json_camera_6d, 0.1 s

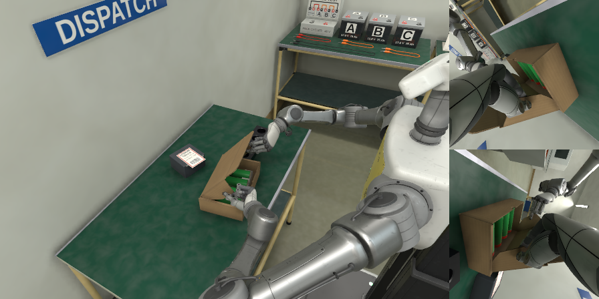R 101 -2 1216, -89 31 35, -7 65 -76, 0, tips 17 40 134, 20 56 136, 7 49 68, -11 47 60. L 10 159 1055, -81 -22 55, -59 27 -76, 0, tips 17 -44 133, 18 -58 135, 7 -48 67, -11 -47 60. Base. Camera 939, -3 -76 -65
{"right": {"position": [0.101, -0.002, 1.216], "rotation": [0.459, 0.695, 0.553, -0.075, 0.650, -0.756], "gripper": 0.000, "thumb": [0.017, 0.040, 0.134], "index": [0.020, 0.056, 0.136], "middle": [0.007, 0.049, 0.068], "ring": [-0.011, 0.047, 0.060]}, "left": {"position": [0.010, 0.159, 1.055], "rotation": [-0.021, 0.939, 0.344, -0.587, 0.268, -0.764], "gripper": 0.000, "thumb": [0.017, -0.044, 0.133], "index": [0.018, -0.058, 0.135], "middle": [0.007, -0.048, 0.067], "ring": [-0.011, -0.047, 0.060]}, "base": [0.000, 0.000, 0.000]}

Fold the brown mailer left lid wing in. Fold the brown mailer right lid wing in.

{"right": {"position": [0.102, -0.001, 1.217], "rotation": [0.464, 0.692, 0.552, -0.072, 0.651, -0.756], "gripper": 0.000, "thumb": [0.017, 0.040, 0.133], "index": [0.021, 0.057, 0.135], "middle": [0.007, 0.048, 0.068], "ring": [-0.011, 0.046, 0.060]}, "left": {"position": [0.011, 0.158, 1.056], "rotation": [-0.025, 0.940, 0.341, -0.590, 0.261, -0.764], "gripper": 0.000, "thumb": [0.019, -0.062, 0.126], "index": [0.022, -0.037, 0.126], "middle": [0.007, -0.048, 0.068], "ring": [-0.011, -0.046, 0.060]}, "base": [0.000, 0.000, 0.000]}
